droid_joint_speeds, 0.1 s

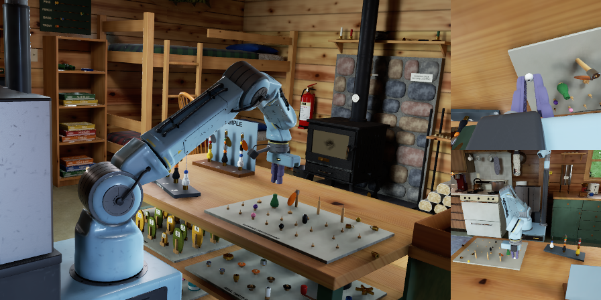R joints 13 51 37 73 -53 77 6, 675 70 69, 0 0 -100, -2 -100 0, 12. Torso joints 465. Base. Camera -427 -871 432, 67 72 -19, 74 -67 6

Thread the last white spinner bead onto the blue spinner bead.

[-0.14, -0.44, 0.11, 0.50, 0.16, -0.08, 0.62, 0.87, 0.005, 0.000, 0.000, 0.00]
